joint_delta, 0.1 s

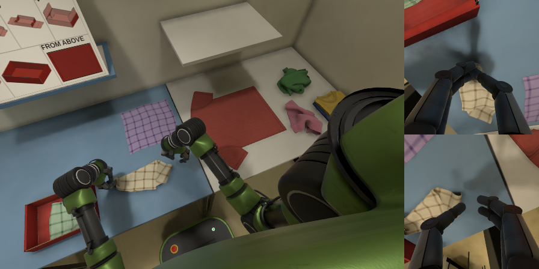R joints -17 -6 120 27 -84 140, 429 -63 98, 0 0 -100, -48 -88 0, 21, tips 0 -19 145, 12 18 147, -12 19 146. L joints 6 -9 115 20 -72 149, 461 223 55, 0 0 -100, 90 -43 0, 0, tips 0 5 145, 12 -1 147, -12 -3 147. Torso joints 653. Base. Camera 93 -27 842, 46 -21 -86, -41 -91 0

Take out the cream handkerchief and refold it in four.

R426510480471531545501t500499500i500501500m500501500 Lt500479487i500518490m500519490 B500500500
